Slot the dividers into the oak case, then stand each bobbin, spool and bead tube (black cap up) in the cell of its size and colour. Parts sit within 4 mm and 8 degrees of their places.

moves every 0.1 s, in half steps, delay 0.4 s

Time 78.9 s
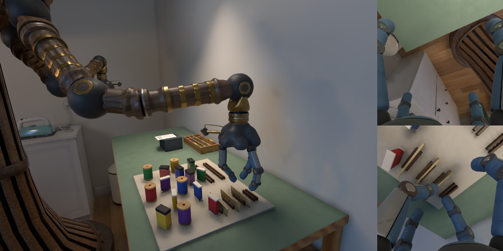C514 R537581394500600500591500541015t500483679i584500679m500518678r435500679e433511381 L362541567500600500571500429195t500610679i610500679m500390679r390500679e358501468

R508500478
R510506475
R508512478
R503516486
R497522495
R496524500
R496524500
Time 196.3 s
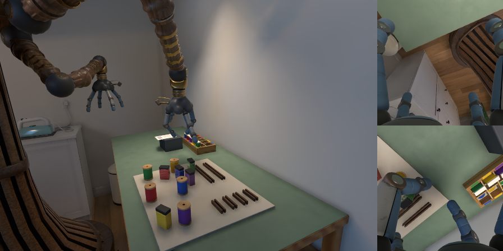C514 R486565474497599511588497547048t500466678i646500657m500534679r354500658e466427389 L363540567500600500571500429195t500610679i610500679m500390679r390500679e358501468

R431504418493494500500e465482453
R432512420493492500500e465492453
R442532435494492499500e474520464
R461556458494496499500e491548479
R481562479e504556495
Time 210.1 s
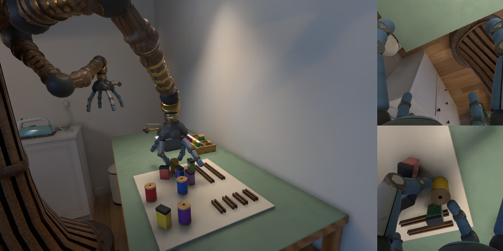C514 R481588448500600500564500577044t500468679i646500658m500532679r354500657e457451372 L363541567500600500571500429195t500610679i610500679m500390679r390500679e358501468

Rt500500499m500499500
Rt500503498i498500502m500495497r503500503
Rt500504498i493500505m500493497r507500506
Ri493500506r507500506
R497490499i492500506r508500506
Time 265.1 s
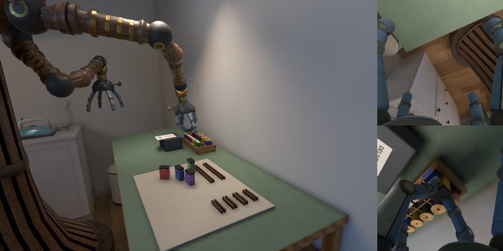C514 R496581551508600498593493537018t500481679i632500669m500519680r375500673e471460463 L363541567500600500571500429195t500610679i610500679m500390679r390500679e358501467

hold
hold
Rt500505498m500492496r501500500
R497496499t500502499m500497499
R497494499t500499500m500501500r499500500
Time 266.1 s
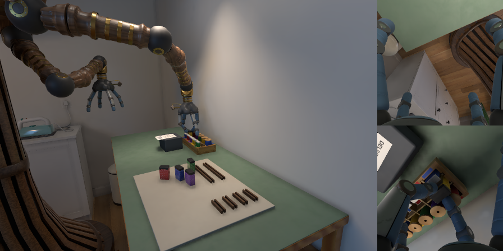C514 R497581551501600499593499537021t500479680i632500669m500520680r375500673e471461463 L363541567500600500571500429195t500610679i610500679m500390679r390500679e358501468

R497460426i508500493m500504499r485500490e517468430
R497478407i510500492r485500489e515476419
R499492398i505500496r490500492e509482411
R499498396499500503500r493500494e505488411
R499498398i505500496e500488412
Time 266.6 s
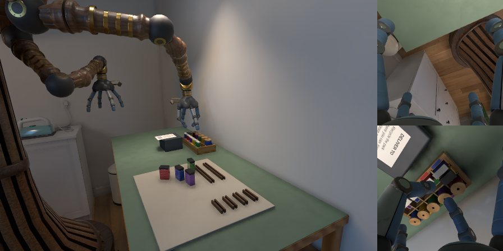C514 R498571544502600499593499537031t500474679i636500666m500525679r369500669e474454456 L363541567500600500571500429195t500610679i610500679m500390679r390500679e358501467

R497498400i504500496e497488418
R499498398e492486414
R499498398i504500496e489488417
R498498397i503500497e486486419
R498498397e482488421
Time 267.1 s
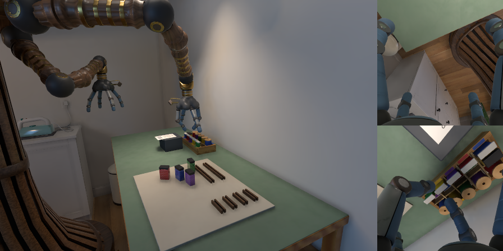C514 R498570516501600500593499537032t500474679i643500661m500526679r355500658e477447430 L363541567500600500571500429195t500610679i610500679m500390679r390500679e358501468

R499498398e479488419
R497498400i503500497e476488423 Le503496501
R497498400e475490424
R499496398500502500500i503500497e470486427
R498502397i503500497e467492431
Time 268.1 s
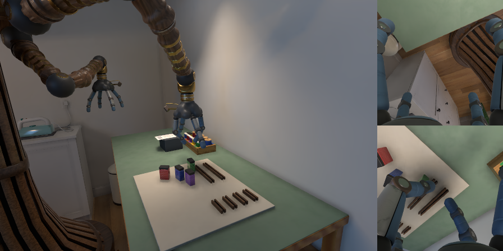C514 R499570456501600500593499537032t500474679i639500664m500526679r355500658e463437380 L362541567500600500571500429195t500610679i610500679m500390679r390500679e358502468

R497518502
hold
R497496499i505500496
Ri505500496
R497498499
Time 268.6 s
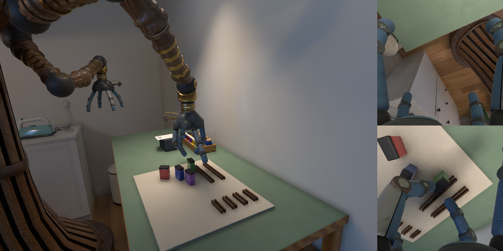C514 R499579447500600500593500537032t500474679i639500663m500526679r355500658e460442375 L363541567500600500571500429195t500610679i610500679m500390679r390500679e358501468

hold
R498504501i502500498
R498512501e498524497
R496520500500498500500e495540496 Le502498499
R496524500e494544494
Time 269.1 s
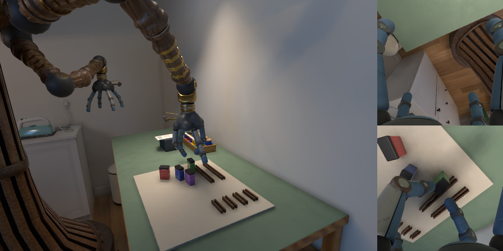C514 R499579447500600500593500537032t500474679i644500659m500526679r355500658e460442375 L363541567500600500571500429195t500610679i610500679m500390679r390500679e358501468

R497522499e496538500
R494522499
R498510501
R496506500
hold
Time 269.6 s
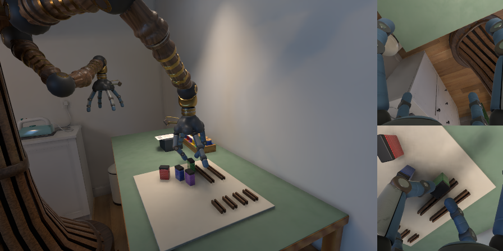C514 R499584447500600500593500537032t500474679i644500659m500526679r355500658e459448374 L363541567500600500571500429195t500610679i610500679m500390679r390500679e359501468

R497498499
hold
Rt500505500i502500498m500495500
hold
Rt500505500m500495500
Rt500505500m500494500
Rt500505500m500494500
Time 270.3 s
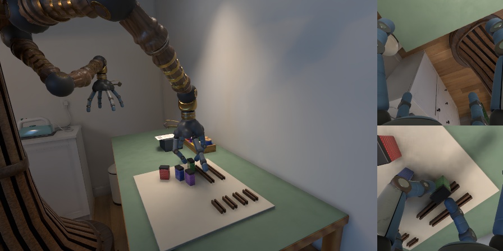C514 R499587447500600500593500537032t500474679i644500659m500526679r355500658e459452374 L363541567500600500571500429195t500610679i610500679m500390679r390500679e358500468

Rt500501500m500497500
Rt500503498i502500498m500495497r501500501
Rt500505497i498500502m500492495r507500506
R497490499t500505497i495500504
R497474499t500507497i494500505m500492496r508500506
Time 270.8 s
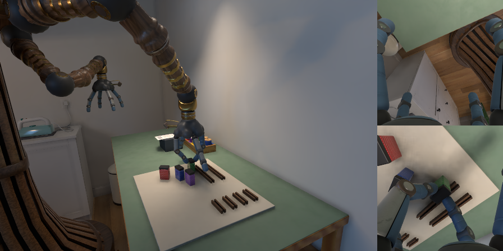C514 R499587447500600500593500537020t500480680i643500660m500520680r355500658e459452374 L363541567500600500571500429195t500610679i610500679m500390679r390500679e358500468

R497458499i495500504r508500506
R498448501t500506497i497500502r508500506
R498444501r508500505e500466496
R497442499r507500504e501458497
R497442502i497500502
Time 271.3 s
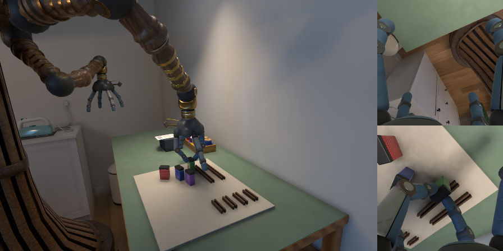C514 R499584447500600500593500537018t500481679i637500665m500519679r361500664e458450374 L363541567500600500571500429195t500610679i610500679m500390679r390500679e358500468

R498442504i496500503r505500503
R499444520
R502450551499500503500
R503462579500500504500i500500499e535492554
R502480596500500504500e542506568
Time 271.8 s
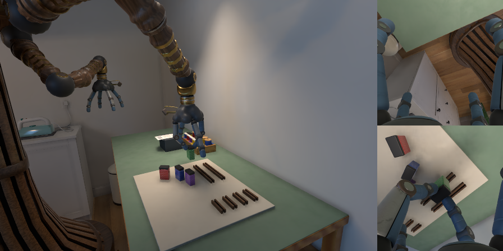C514 R499570447501600500593500537018t500481679i634500668m500519679r372500671e457440371 L363541567500600500571500429195t500610679i610500679m500390679r390500679e358501468

R503492600500498504500e544520579
R504496602500498504500i495500503e540522581
R503496600500500504500e537526579
R503496600502500503500e532524579
R503498600502500503500e529526586
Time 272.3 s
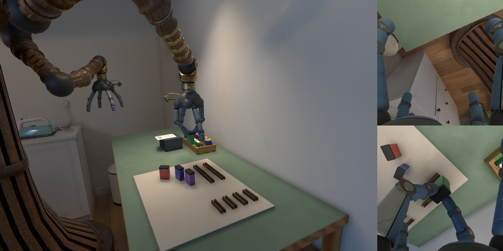C514 R500559462498600500593502537018t500481679i630500670m500519679r376500673e463435381 L362541567500600500571500429195t500610679i610500679m500390679r390500679e358500468

R503498600502500503500e526528588
R503496600502498503500e521524589
R503498600502498503500
R503498600502500503500
R502498599502500503500
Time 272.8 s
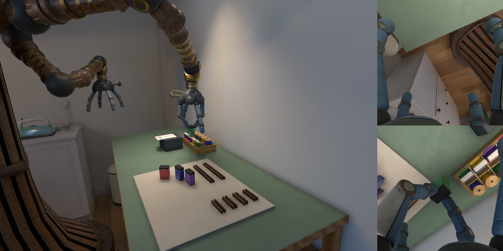C514 R501559493493600501592507538018t500481679i625500673m500519679r376500673e474442408 L363541567500600500571500429195t500610679i610500679m500390679r390500679e358501468

R505498599501500502500e504524595
R503502600501500502500e501524604
R503516589501500502500e494530594
R501536568501500502500
R500544540
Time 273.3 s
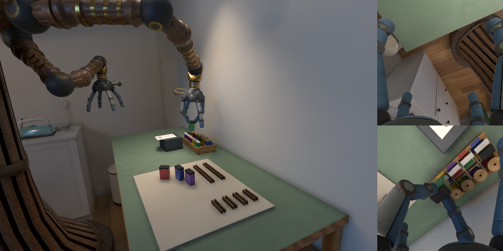C514 R502559519488599501592510539018t500481679i625500673m500519679r376500673e476448427 L363541567500600500571500429195t500610679i610500679m500390679r390500679e358501468

R498540516502500499500
R498526501
R496510498
hold
hold
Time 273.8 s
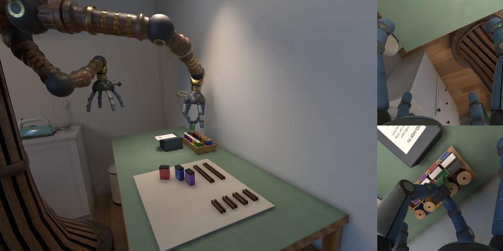C514 R503566540485599501591513539018t500481679i625500673m500519679r376500673e475456450 L363541567500600500571500429195t500610679i610500679m500390679r390500679e358501467

hold
R497514499501500502500
R499530498504500502500
R497536499e495528518
R497532499
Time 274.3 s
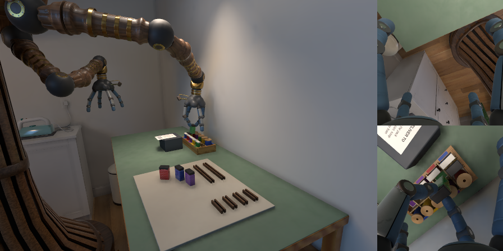C514 R503570540486599502591512539018t500481679i625500673m500519679r376500673e474459450 L363541567500600500571500429195t500610679i610500679m500390679r390500679e358501467

R500520500
R502510496
R502504496
R501504497
R497504499498500497500
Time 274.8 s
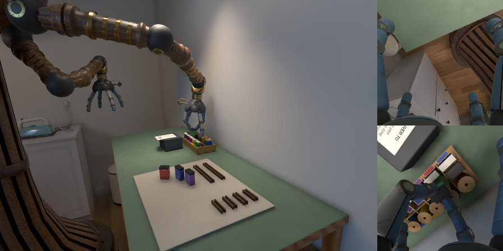C514 R504578540484599503591513539018t500481679i625500673m500519679r376500673e473465452 L363541567500600500571500429195t500610679i610500679m500390679r390500679e358501467

R491504501497498492500
R485506503499498487500
R483506504498500482500
R485504503496500483500
R489500502500500488500
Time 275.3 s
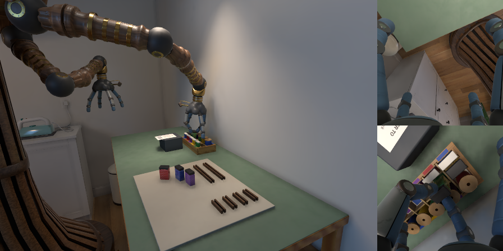C514 R505580540485599503591512539018t500481679i625500673m500519679r376500673e473465453 L363541567500600500571500429195t500610679i610500679m500390679r390500679e358501467

hold
R497498499499500498500
hold
hold
Rt500504498i499500500m500494497
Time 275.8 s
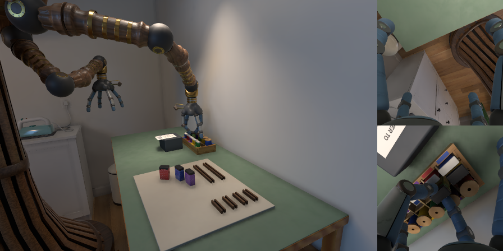C514 R502582540498600501592501540018t500481679i625500673m500519679r376500673e473462452 L362541567500600500571500429195t500610679i610500679m500390679r390500679e358501467

R497494499t500501499m500498499
Rt500499500i501500500m500501500
R497490499t500499500i501500500m500501500
R497480499t500498500m500502500e501488502
R496466498t500498500m500502500e504478500
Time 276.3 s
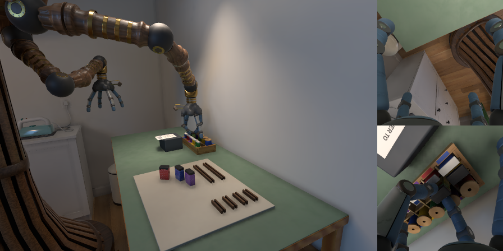C514 R502582540499600501592501540019t500481679i624500673m500519679r376500673e473462452 L363541567500600500571500429195t500610679i610500679m500390679r390500679e358501467

R493450485500498500500t500495500i505500497m500506500r495500497e508470483
R489444469500492500500i513500492m500505500r487500492e509466463
R481456441501484502500i514500490r484500489e509468437
R474474415499478503500i512500491r485500489e506474417
R470486402499474503500i510500492r490500492e503480412
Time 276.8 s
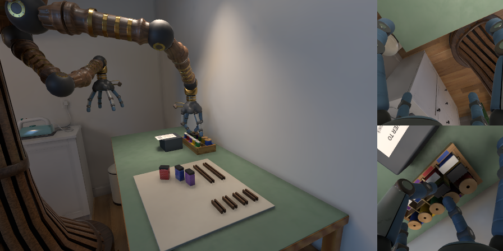C514 R502578540499600501592501539023t500478679i625500673m500521679r376500673e474458451 L363541567500600500571500429195t500610679i610500679m500390679r390500679e358501467

R469494401499474503500i507500494r493500495e499486413
R469498404499474503500i505500496r496500497e493490412
R469498404501474502500e490488414
R470500402499474503500i503500497e486484416
R470500402500474504500i502500498e483482418
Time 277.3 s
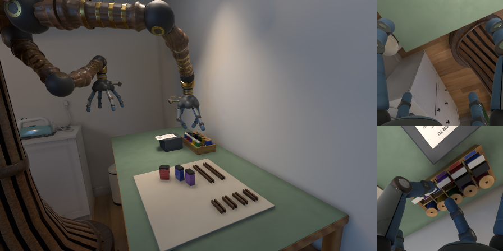C514 R497568522498600501584501554032t500474679i641500662m500526679r358500661e477448432 L363541567500600500571500429195t500610679i610500679m500390679r390500679e358501467

R469498404500476504500e480484420
R469498401499476503500i503500497e476486423
R469498404501474502500e473486422
R469498404501474502500e470482427
R470498402501474502500e466478425
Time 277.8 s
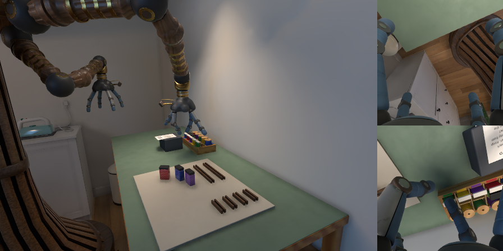C514 R489568495496600502568501573032t500474679i644500659m500526679r354500658e473443407 L363541567500600500571500429195t500610679i610500679m500390679r390500679e358501468

R469498401499476503500 Le499496498
R470498402499476503500
R469500404501474502500
R470498402501474502500e455478438
R470506405501476502500e456478443
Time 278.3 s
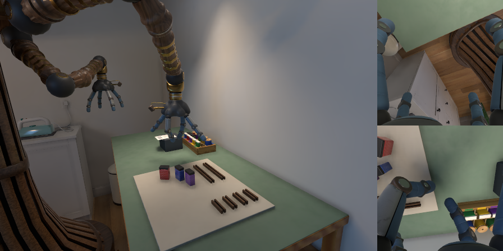C514 R481568465494600502545501589032t500474679i644500660m500526679r354500658e463436380 L363540567500600500571500429195t500610679i610500679m500390679r390500679e358500468

R473522422501480502500e466502458
R480538439501484502500e478520474
R488542467
R496534491
R497518499
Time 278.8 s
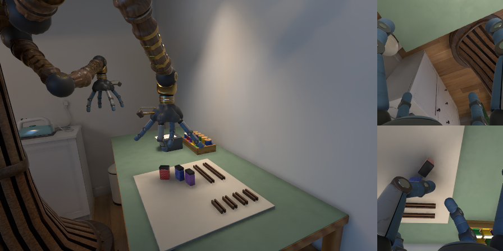C514 R474570439493600502523500597032t500474679i644500660m500526679r354500658e450431363 L363540567500600500571500429195t500610679i610500679m500390679r390500679e358501468

R497504502
hold
hold
R497508499
R497518499
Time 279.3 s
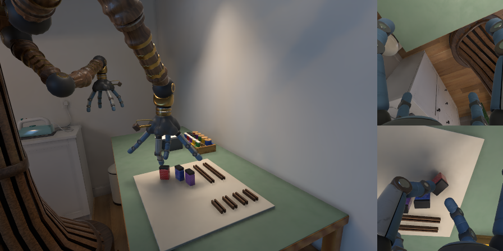C514 R472579433492600502518499598032t500474679i644500660m500526679r354500658e449436361 L363541567500600500571500429195t500610679i610500679m500390679r390500679e359501468

R498524501
R498526501500502500500
R497524499
R496518500
R497508499
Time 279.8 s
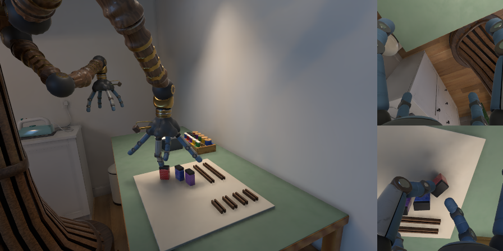C514 R472581433492600502518500598032t500474679i644500660m500526679r354500658e450438361 L362541567500600500571500429195t500610679i610500679m500390679r390500679e359501468

R497500499
hold
hold
Rt500503500i502500498m500496500
Rt500506500m500494500
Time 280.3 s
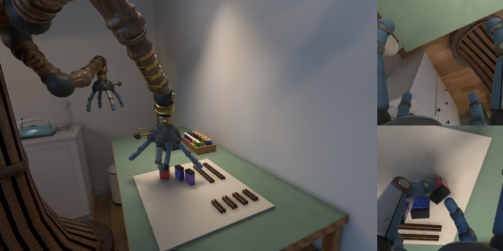C514 R472587433491600502519500598032t500474679i644500660m500526679r354500658e450444362 L363541567500600500571500429195t500610679i610500679m500390679r390500679e359501468

Rm500494500
Rt500506499m500493499
Rt500506499m500493499
Rt500502499m500497498
Rt500504498i501500499m500493496r502500501
Rt500505497i497500502m500492495r506500505
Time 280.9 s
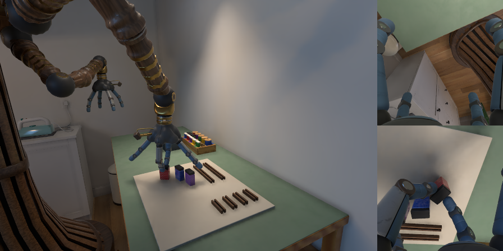C514 R472587433491600502519500598021t500480679i643500661m500521680r354500658e450443362 L363541567500600500571500429195t500610679i610500679m500390679r390500679e359501468

R497496499t500506497i495500504m500491496r508500506
R497482499i495500504m500492496r508500506
R498464501i498500501r508500506e503472501
R497450499r508500506
R496442500i500500499r508500505
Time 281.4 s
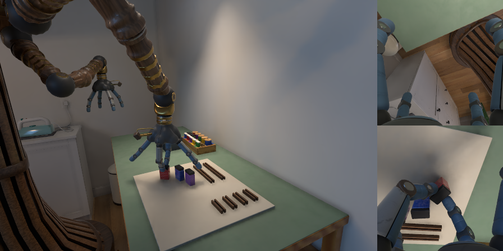C514 R472587433491600502519500598019t500481679i639500664m500519679r358500661e450443362 L363541567500600500571500429195t500610679i610500679m500390679r390500679e359501468

R496440500r508500505
R498438501
R500438504r505500503e495456503
R503438515498504501500e501456509
R515448545499514503500e519476526
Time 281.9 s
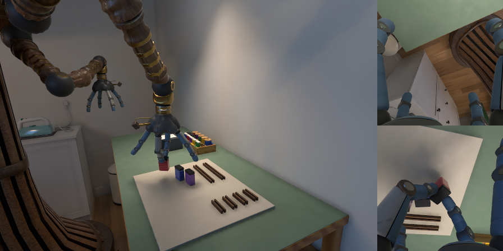C514 R472575433492600502519500598018t500481679i629500671m500519679r370500670e449435361 L362541567500600500571500429195t500610679i610500679m500390679r390500679e358501468

R527462578499524503500e539496546
R533480595499528503500e551516560
R536492600500528504500e553526568
R536496600500530504500
R536498600499530503500
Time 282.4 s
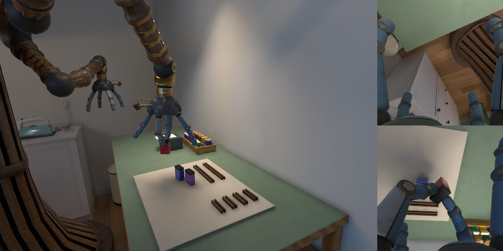C514 R474560440491600502526500597018t500481679i628500672m500519679r376500673e449423362 L362540567500600500571500429195t500610679i610500679m500390679r390500679e358501468

R535498599499530503500e544530572
R533496600499530503500e541524578
R536498600499530503500e537526579
R534498602499530503500e533534581
R536496600499528503500e529528581
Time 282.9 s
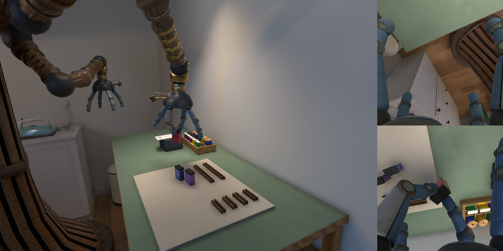C514 R485559468488599504552503585018t500481679i628500672m500519679r376500673e463429381 L363541567500600500571500429195t500610679i610500679m500390679r390500679e358501468

R535498599499528503500e525530584
R535498599499530503500e521528589
R536498600499530503500e517530589
R534500602499530503500e513530594
R534504597499528503500e509534594
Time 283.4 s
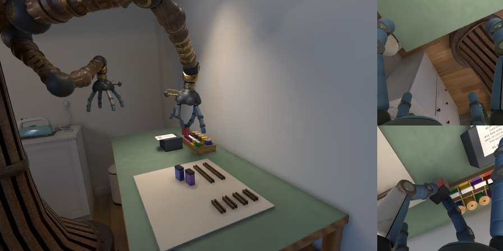C514 R495559496485599507574507567018t500481679i628500672m500519679r376500673e472436404 L363541567500600500571500429195t500610679i610500679m500390679r390500679e358501468

R529524581499524503500e502544584
R520542561498518501500e497550573
R512544533500510500500e495544548
R503538508
R498520497
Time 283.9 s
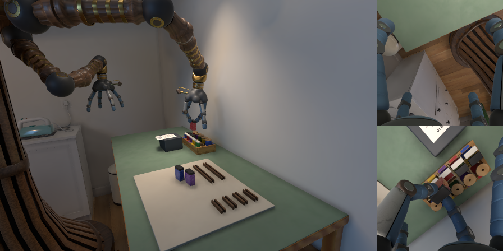C514 R505560523482598509589512543018t500481679i628500672m500519679r376500673e477444429 L363541567500600500571500429195t500610679i610500679m500390679r390500679e358501468

R495504496
R497498499501500497500i506500496m500493497
hold
R497500499
R497512499499498503500
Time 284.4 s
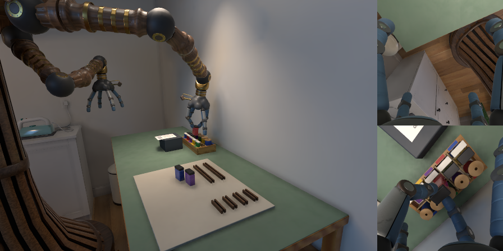C514 R508569530482598510592513537018t500481679i628500672m500519679r376500673e476453440 L363541567500600500571500429195t500610679i610500679m500390679r390500679e358501467

R500528500
R498536501
R497534499498500501500
R501522497
R501510497
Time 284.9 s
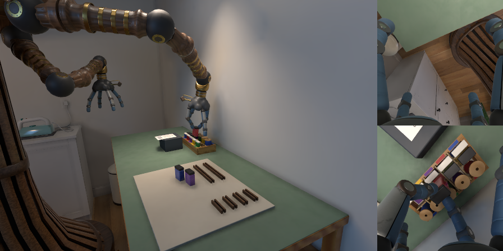C514 R508573530481598510591514538019t500481679i633500669m500520679r376500673e476456441 L362541567500600500571500429195t500610679i610500679m500390679r390500679e358501468

R503502498
R501502497e499504513
R496504500500500496500
R489506502499500491500
R485506503499500487500
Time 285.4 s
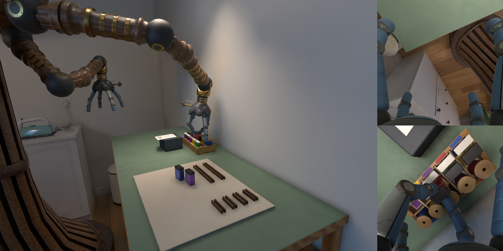C514 R509579529480598509591515538019t500481679i633500668m500520679r376500673e475461443 L363541567500600500571500429195t500610679i610500679m500390679r390500679e358501468

R484506501498500482500
R485504503497500485500
R489500502498500489500
hold
R496498500501500497500
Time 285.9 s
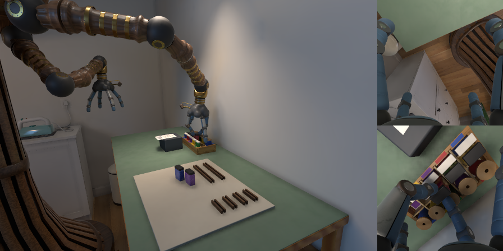C514 R507581529488599508592508538019t500481679i633500668m500520679r376500673e475459443 L363541567500600500571500429195t500610679i610500679m500390679r390500679e358501467

hold
hold
Rt500504498m500494497
R499496498t500501499m500498499
R497494499t500499500i501500500m500501500
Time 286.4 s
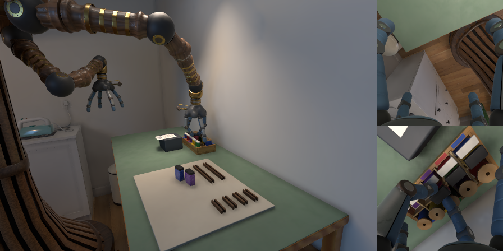C514 R506582530495600507593502538018t500481679i633500668m500519679r376500673e476455443 L363541567500600500571500429195t500610679i610500679m500390679r390500679e358501467

R497490499t500499500m500501500
R497480499t500498500m500502500
R498466497t500498500m500502500e504480502
R497452488t500494500i504500497m500506500r494500496
R494444473500498500500t500496500i508500494r486500491
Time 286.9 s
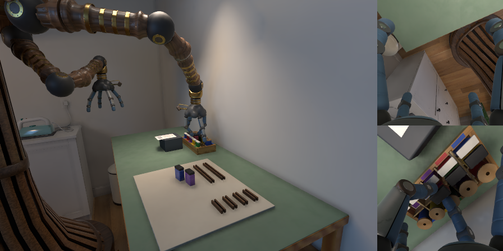C514 R506582530495600507593502538021t500480679i633500669m500521680r376500673e476455443 L363541567500600500571500429195t500610679i610500679m500390679r390500679e358501467

R493454441i510500492m500503499r484500489
R490472414500496500500i508500493r485500489e500468426
R489486402500496500500i506500495r490500492
R488494401498496501500
R488498401498496501500r497500497e490490421
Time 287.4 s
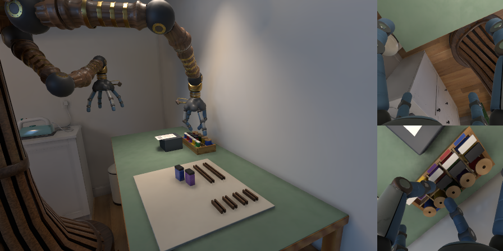C514 R506571525495600507592501539031t500475679i638500664m500526680r368500668e477447438 L363541567500600500571500429195t500610679i610500679m500390679r390500679e358501468

R489498402500496500500r498500499e485488422
R488498401500496500500e483488425
R487498399e481486429
R488496401500496500500
R488498401
